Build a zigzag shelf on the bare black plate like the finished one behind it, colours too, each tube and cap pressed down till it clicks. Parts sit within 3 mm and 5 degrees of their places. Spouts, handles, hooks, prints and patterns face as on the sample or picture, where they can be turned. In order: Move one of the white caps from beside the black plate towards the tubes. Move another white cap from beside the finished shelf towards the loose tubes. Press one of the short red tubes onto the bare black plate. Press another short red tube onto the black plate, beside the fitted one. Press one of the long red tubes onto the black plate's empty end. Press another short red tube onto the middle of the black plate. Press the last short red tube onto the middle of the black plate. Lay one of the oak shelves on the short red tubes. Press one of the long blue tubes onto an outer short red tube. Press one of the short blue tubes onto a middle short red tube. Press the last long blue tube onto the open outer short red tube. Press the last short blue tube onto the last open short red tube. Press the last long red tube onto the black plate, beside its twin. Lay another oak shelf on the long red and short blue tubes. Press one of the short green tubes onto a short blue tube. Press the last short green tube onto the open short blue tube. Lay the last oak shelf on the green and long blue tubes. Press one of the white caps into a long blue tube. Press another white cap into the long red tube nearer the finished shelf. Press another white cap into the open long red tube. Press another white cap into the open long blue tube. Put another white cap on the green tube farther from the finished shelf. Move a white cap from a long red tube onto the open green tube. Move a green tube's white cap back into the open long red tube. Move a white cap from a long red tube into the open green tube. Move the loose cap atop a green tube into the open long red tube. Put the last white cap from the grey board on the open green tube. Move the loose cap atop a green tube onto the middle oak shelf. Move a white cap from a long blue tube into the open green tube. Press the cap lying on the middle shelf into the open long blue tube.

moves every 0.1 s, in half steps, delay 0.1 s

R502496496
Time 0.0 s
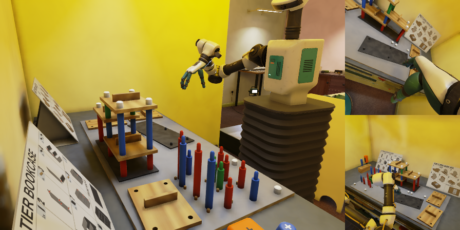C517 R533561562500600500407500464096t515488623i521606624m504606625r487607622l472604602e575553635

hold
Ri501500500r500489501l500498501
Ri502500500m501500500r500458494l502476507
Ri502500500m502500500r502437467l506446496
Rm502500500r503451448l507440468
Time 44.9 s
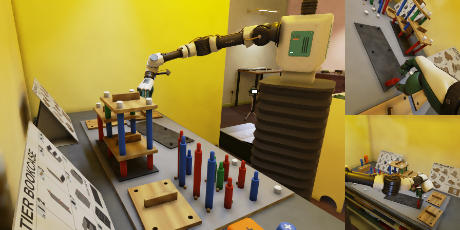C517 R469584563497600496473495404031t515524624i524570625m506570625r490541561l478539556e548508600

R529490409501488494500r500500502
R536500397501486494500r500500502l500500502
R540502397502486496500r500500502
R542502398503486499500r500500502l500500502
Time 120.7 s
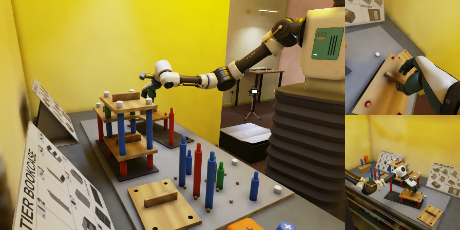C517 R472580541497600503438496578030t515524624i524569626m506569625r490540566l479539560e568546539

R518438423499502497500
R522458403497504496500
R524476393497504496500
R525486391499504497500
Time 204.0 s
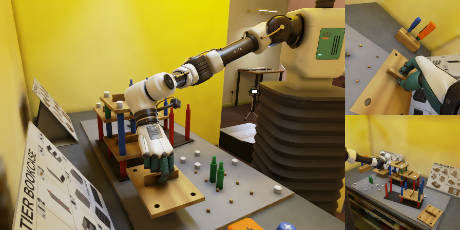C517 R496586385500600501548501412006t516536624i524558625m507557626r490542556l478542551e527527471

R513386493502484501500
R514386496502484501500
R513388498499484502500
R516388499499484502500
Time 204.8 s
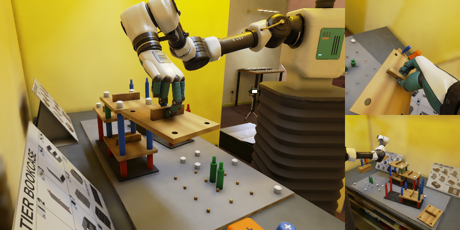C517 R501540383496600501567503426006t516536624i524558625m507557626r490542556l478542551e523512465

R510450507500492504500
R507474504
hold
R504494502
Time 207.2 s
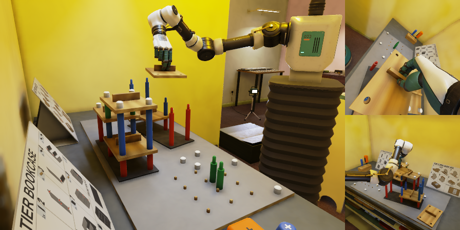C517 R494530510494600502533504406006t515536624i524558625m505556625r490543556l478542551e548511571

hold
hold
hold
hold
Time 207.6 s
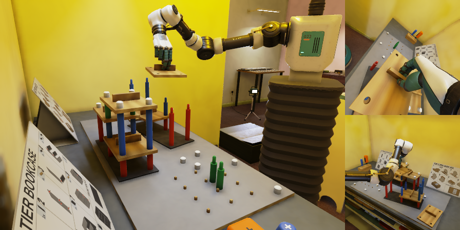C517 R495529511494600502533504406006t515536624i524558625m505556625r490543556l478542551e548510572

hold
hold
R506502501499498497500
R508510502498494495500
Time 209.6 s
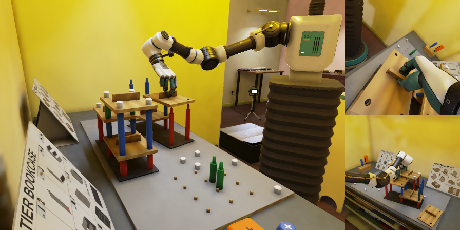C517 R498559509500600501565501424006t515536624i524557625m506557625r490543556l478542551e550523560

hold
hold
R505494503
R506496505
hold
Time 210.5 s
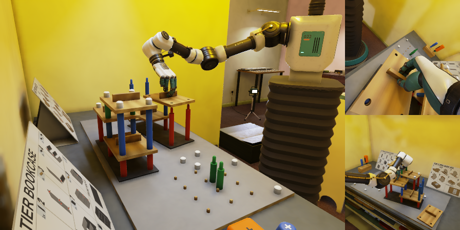C517 R498560509499600500565501424006t515536624i524557625m506557625r490543556l478542551e550523561

R505512503
R505512503
R506512501
R504510500
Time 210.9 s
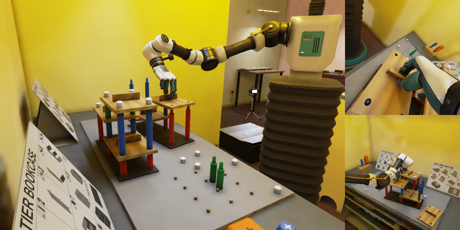C517 R499563510500600499565499424006t515536624i524557625m506557625r490543556l478542551e551523562

R504506500
hold
hold
hold
R505500503
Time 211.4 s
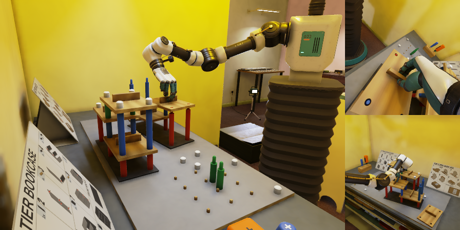C517 R499565509500600499565499424006t515536624i524557625m506557625r490543556l478542551e551524562

R504506502
R504510502
R504510500
R506506501
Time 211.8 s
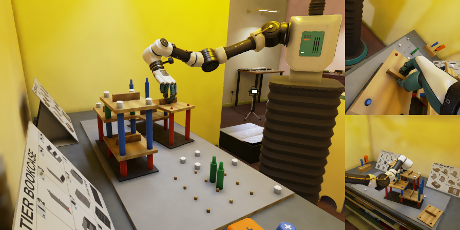C517 R499567509500600499565499424006t515536624i524557625m506557625r490543556l478542551e551525561

R506502501t500518493i498491497m500490495
Rt500506498i499497499m500497498
Rt500499500i500501500m500501500
Rt500497500i500503500m499503500
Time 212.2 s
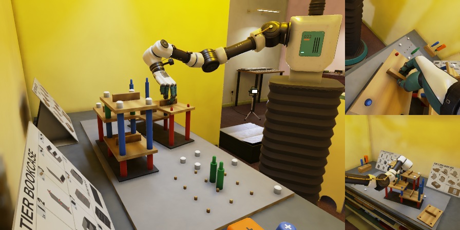C517 R499568509500600499565499424007t515535624i523558625m507557625r490543556l478542551e551525561

Rt500495500i500505500m499505500
Rt500489500i500512500m500512500r500498504l500499504
Rt500491500i500509500m500510500l500499503
Rt500495500m500506500r500498507l501498505
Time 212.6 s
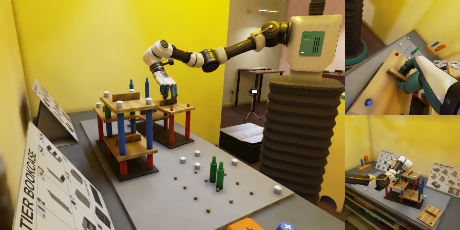C517 R499568510500600499565499424025t515527624i524567625m506567625r490542558l478541553e551526561

Rm500501500r500500504l500500503
Rr500500504l500501503
Rl500500502
Rr500500502
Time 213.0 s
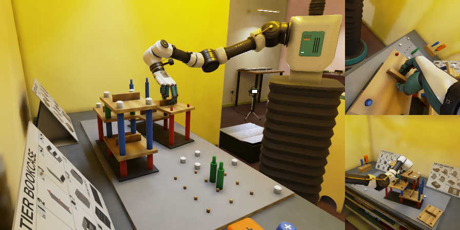C517 R499568509500600499565499424030t515524624i523569625m506570625r490541564l478541557e551526561

hold
Rr500499501l501500501
R504494502r500499501
R504486502l500500501
R504474500l500499501
R504460500
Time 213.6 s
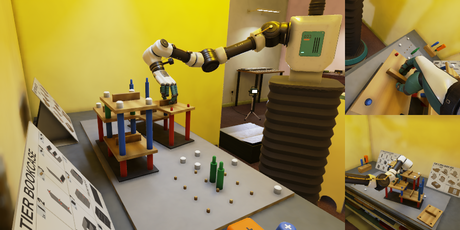C517 R499567510500600499565499424030t515524624i523569625m506569625r490540566l478540559e551525561

R506448497
R509438482502506501500
R514438464502514501500
R519458442503522499500
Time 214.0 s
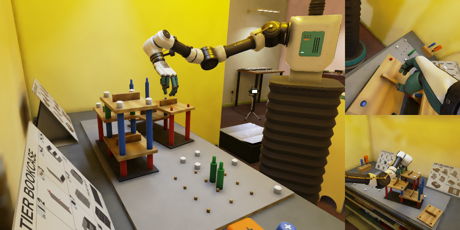C517 R499556507499600500563500422030t515524624i523569625m506569625r490540566l479539559e550522562

R524480420503530499500
R528502408503534499500
R530514405500536500500
R531522406500536500500
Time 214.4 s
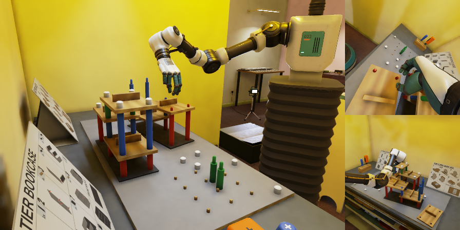C517 R504554490500600502544501410030t515524624i523569625m506569625r490540566l479539559e552526555

R532526408500536500500
R534528409499536502500
R534528414499536502500
R536530415499536502500
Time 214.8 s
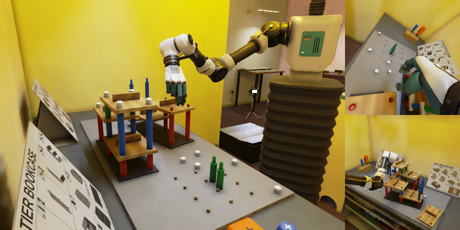C517 R510560470501600502519502402030t515524624i523569625m506569625r490540566l479539559e558536544

R536530418499536502500
R537528420499536502500
R536528422499536502500
R538528423499536502500
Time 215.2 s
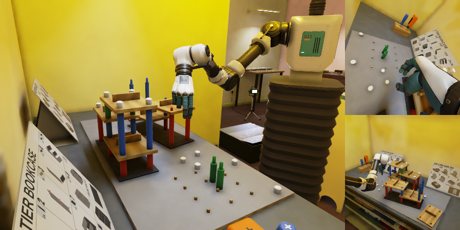C517 R518567452501600501492501400030t515524624i523569625m506569625r490540566l479539559e568544531

R540528424499536502500
R542528425500536500500
R542528425502536501500
R543526426501536503500
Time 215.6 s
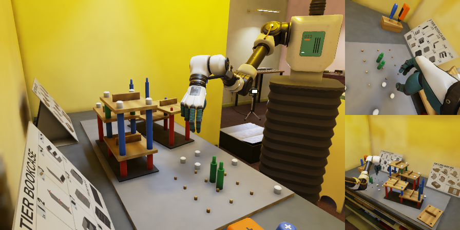C517 R526574436502600501466502406030t515524624i523569625m506569625r490540566l479539559e582548517

R544526428501536503500
R544526428501536503500
R545524431499536502500
R543522439498532504500
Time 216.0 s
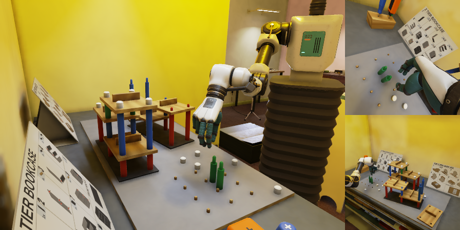C517 R535580420501600501442502418030t515524624i523569625m506569625r490540566l479539559e594546503

R537518452498526504500
R527512467499518502500
R516504482499512502500
R508500493
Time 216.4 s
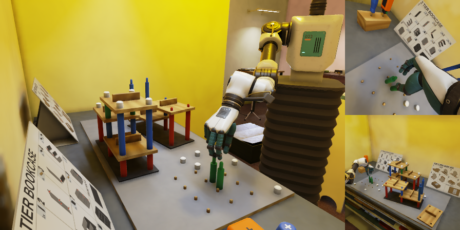C517 R541584410500600500429500430030t515524624i523569625m506569625r490540566l479539559e602541495

R505498498
hold
R504496502
R504498502t500504500i500496500m500496500
R502506501t501505499i500499500m500498499
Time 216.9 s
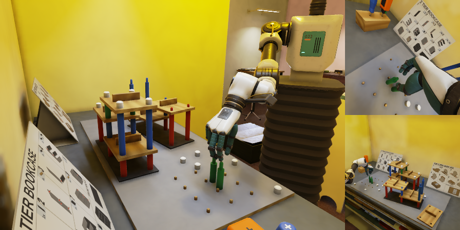C517 R542585410500600500428500431030t515524624i523569625m506569625r490540566l479539559e603540494

R499518502t500503500i500497500m500497500
R499528502t500505499m500498499
R502534501t500502500i500496500m500497500
R502528501t500503500i500496500m500496500
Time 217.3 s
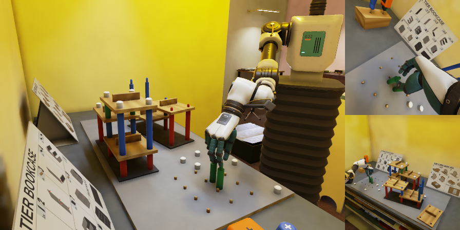C517 R542590410500600500428500431021t515530624i523566625m506565625r490540566l479539559e602540494

R502518501t500502501i500496500
R504506502i500496500m500496500
R504500502t500503500i500496500m500496500
Rt500505500i500496500m500496500
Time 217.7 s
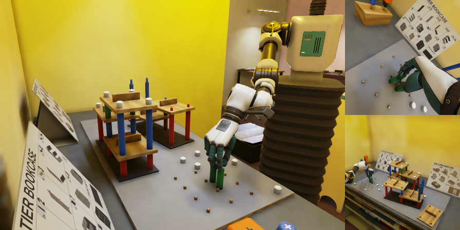C517 R542594410500600500428500431014t515532625i524561625m506561625r490540566l479539559e602539494

Rt500505500i500495500m500496500
Rt500505500i500495500m500496500
Rt500505500i500495500m500496500
Rt500500499i500500499m500496501
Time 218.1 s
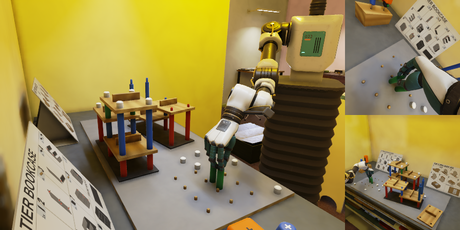C517 R542594410500600500428500431005t515536625i524556626m506556625r490540566l479539559e602539494

Rt501507498i499497499m500498499
Rt501514495i498494498m500496497r500500497l500500498
Rl501500497
Rr500500497
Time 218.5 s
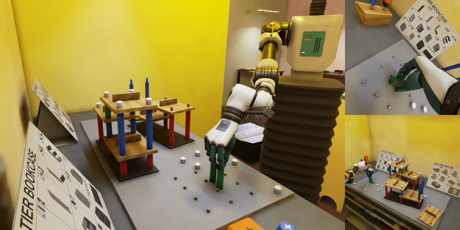C517 R542594410500600500428500431003t515538624i524556626m506556625r490540564l479539558e602539494

Rt501511496i499493497m500495497r500500497l501501497
R504494502r500500497
R504486502r500500497l500500498
R504474502r500500497l500500498
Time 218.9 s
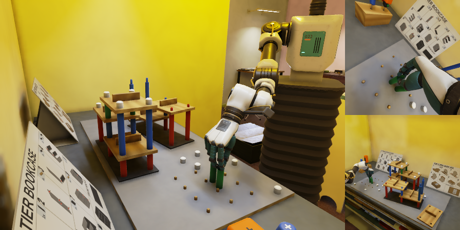C517 R542594410500600500428500431002t515538624i524555625m506556625r491540561l479540555e602540494

R502458501498500499500
R495442502497502501500r500501498l500501498
R476426508495506502500
R459416517493510501500
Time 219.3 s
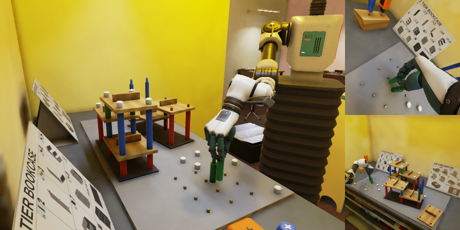C517 R540585410500600499427499431002t515538624i524555625m506556625r491540558l479540552e602540495

R446420535495514502500t502511496r499501499l500501499
R440432554499518502500
R440448570503520499500
R442456580504520497500r500501499
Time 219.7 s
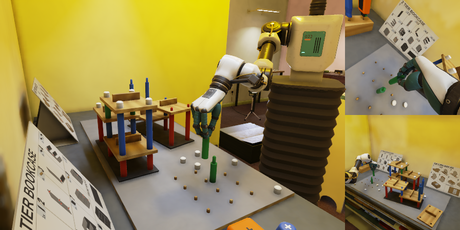C517 R528570418499600496420496440002t515538624i524555625m506556625r490541557l478541551e596540497

R446462587504520497500
R449466588503520499500
R451468589503520499500t501512496r500501499
R451468589503520499500t502513496m499494498
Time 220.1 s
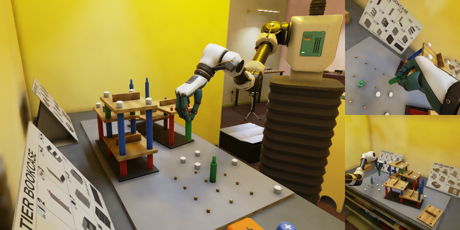C517 R516563437500600498412499453002t515538624i524555625m506556625r490542556l478541551e588543505

R452468592503520499500t502514495i498493497m499494497
R453468593503520499500
R453470593501518498500i498492497m500494497
R453470593500518500500
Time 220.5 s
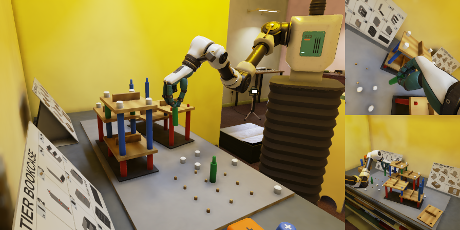C517 R505557456500600499406500466001t516539624i524555625m505555624r490543556l478541551e579544515

R454470596500520500500
R455470594500520500500
R457470595499520502500
R457472595499520502500t500512496
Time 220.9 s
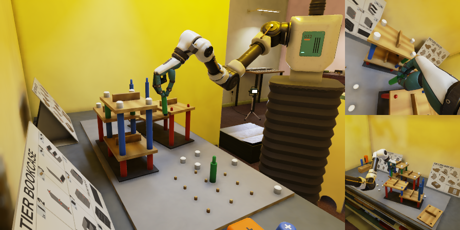C517 R494551476500600499402500480001t516539624i524555625m506555624r490543556l478541551e569544529

R459476596502520501500
R461480597502520501500
R461488599502522501500t500510497i498493498m500496498
R464490599502522501500
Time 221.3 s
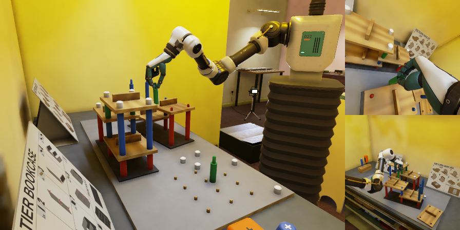C517 R484547497499600499400499495001t516539624i524555625m506555624r490543556l478541551e560540547

R469492590503520499500t499510497
R476494576503516499500
R484496552502510501500
R491496534502506501500
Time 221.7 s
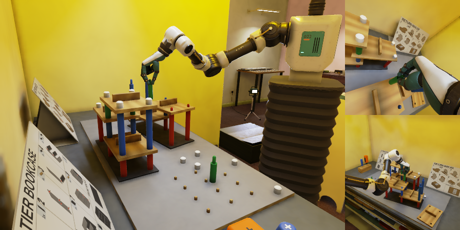C517 R478547515499600501400499508001t515539624i524555626m506555625r490543556l478541551e555532564

hold
R501496503
hold
hold
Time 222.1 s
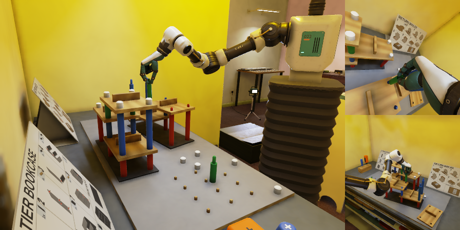C517 R476547518499600501401499510001t515539624i524555626m506555625r490543556l478541551e554529569

hold
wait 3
R503498499
hold
hold
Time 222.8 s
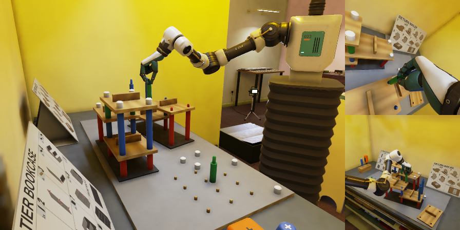C517 R476547517499600501401499510001t515539624i524555626m506555625r490543556l478541551e554529569

hold
R504500502495502504500
R506504501494502508500
R506510501
R504512500
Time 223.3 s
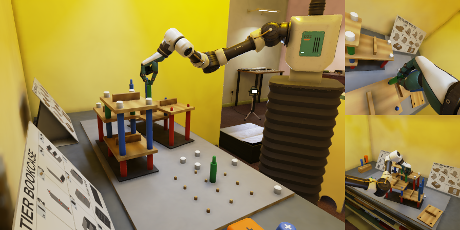C517 R476548517496600499401496511001t515539624i524555626m506555625r490543556l478541551e554528573

R504514497
R504514497
hold
hold
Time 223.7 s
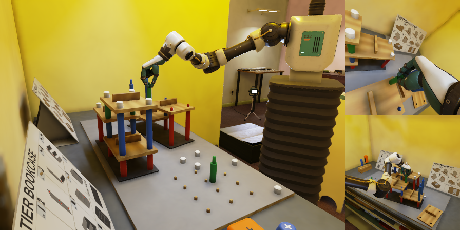C517 R477552517496600498401496511001t515539624i524555626m506555625r490543556l478541551e555529574

hold
hold
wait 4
R503506499
R503518499
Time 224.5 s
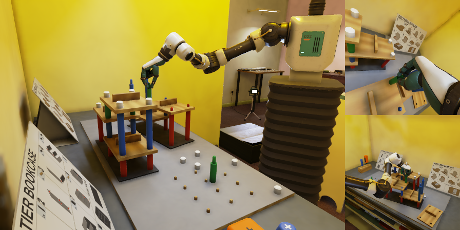C517 R477552517496600499401496511001t515539624i524555626m506555625r490543556l478541551e555529574

R503524499
R504532500t499511496i499493497
R502532501t499513495i498492497m500495498
R502532501500500496500t502516494m500494498
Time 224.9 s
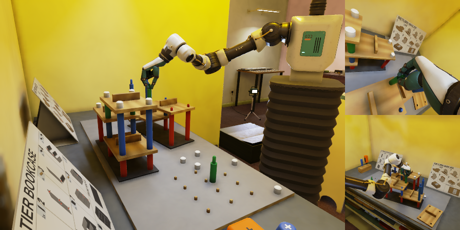C517 R477553517493600498401494511001t515539624i524555625m506555624r490543556l478541551e555530574

R501522498m500494497
R503510499
R503500499
R503490499
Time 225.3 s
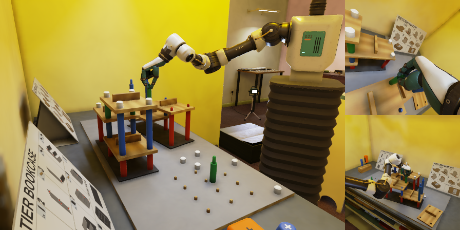C517 R476553517494600498401495511001t515539624i524555625m505555624r490543556l478541551e555530575

R505488498
R505490498
hold
hold
R503488499
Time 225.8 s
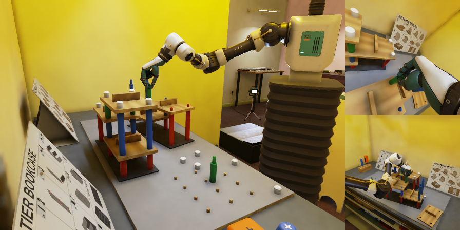C517 R477552517496600498401496511001t515539624i523555626m506555625r490543556l478541551e555529575

R503488499
hold
hold
R504492500t501508497i499496498m500497498
R504496500t500501500i500499500m500499500
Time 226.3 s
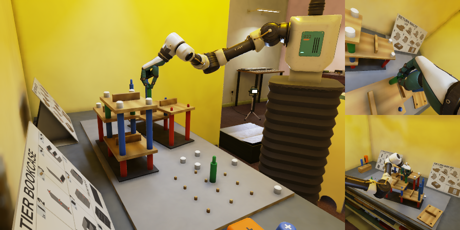C517 R477552517496600498401496511001t515539624i523555626m506555625r490543556l478541551e555529574

Rt500498500i500502500m500502500
R502494501t500496500i500504500m500504500
R502486501t500490500i501511500m500511500r500499502l500499502
R503476499t500486500i500514500m500515500r500498506l500499504
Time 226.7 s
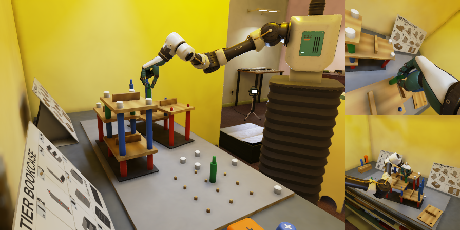C517 R477552517495600498401496511008t515535624i524559626m506559625r490543556l478541551e555529575

R504462497t500490500i500509500m501509500r500499504l500499503
R507454495t500496500m501503500l501499505
R516460479501498498500r500498503
R526474459499496497500r500498504l501499504
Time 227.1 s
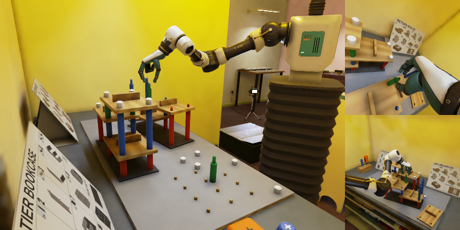C517 R477544516495600498401496511030t515524624i524570626m506570625r490541560l479540556e554527573

R539498435500492496500i500499500l500500502
R547518419502490496500r500500502
R552532410502492496500
R552536410501492498500r500501501
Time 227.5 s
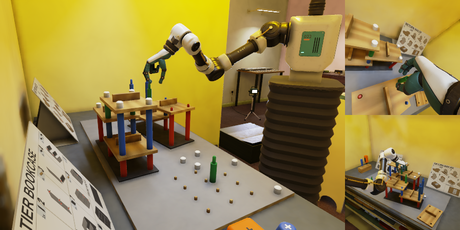C517 R485545502498600498400499505030t515525624i524569626m506570625r490539565l479539559e557536557

R553538412501492498500r500501501
R553540412501492498500
R553540412500492500500
R553540412500492500500
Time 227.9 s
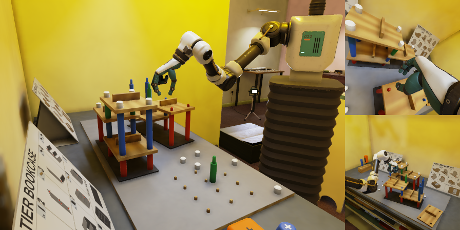C517 R496554483500600499400500499030t515525624i524569626m506570625r490540566l479539559e567546537

R553538412500492500500
R554538413500492500500
R555538412502492501500
R555538412502492501500
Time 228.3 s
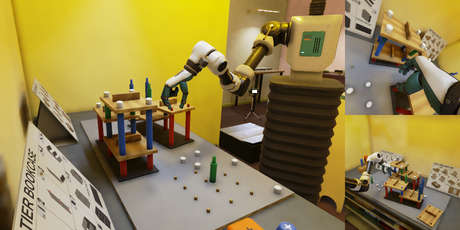C517 R507563464500600499400500493030t515525624i524569626m506570625r490540566l479539559e579550521

R557538413500490500500
R556538414500490500500
R558538415500492500500
R558538415500492500500
